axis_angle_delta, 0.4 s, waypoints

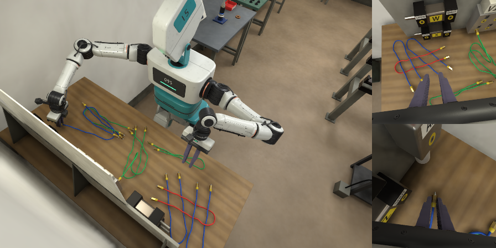R 559 -478 40, 13 -30 -95, -91 -42 0, 15. L 400 302 240, 36 0 -93, 0 -100 0, 26. Base. Camera 767 444 1095, -51 -26 -82, -56 83 9

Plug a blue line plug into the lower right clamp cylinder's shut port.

right position: -0.7 0.5 4.4; rotation: 0.02 0.00 1.00 12.3; gripper: 0.0
base: 0.0 0.0 0.0
